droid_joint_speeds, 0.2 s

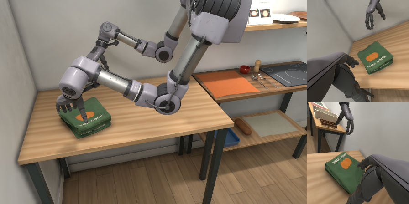R joints 17 5 101 37 -94 -40, 511 -196 221, -7 7 -99, 62 78 1, 96, tips 15 -12 123, 26 103 125, 5 106 126, -16 107 122, -39 99 105. L joints 16 -3 102 26 -93 -37, 511 166 217, -7 -6 -100, -69 72 1, 96, tips 15 12 123, 26 -104 125, 5 -106 126, -16 -106 122, -40 -102 103. Torso joints 623. Base. Camera 195 895 756, 2 -84 -55, -100 -3 1

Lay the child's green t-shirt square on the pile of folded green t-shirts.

[0.00, 0.07, 0.00, -0.10, 0.14, 0.22, 0.00, 0.000, 0.000, 0.000, 0.000, 0.000, 0.000, 0.000, 0.000, 0.000, 0.000, 0.000, 0.000, 0.000, 0.000, 0.000, -0.04, 0.11, 0.12, 0.08, 0.00, 0.07, 0.00, 0.000, 0.000, 0.000, 0.000, 0.000, 0.000, 0.000, 0.000, 0.000, 0.000, 0.000, 0.000, 0.000, 0.000, 0.000, 0.000, 0.000, 0.000, 0.00]
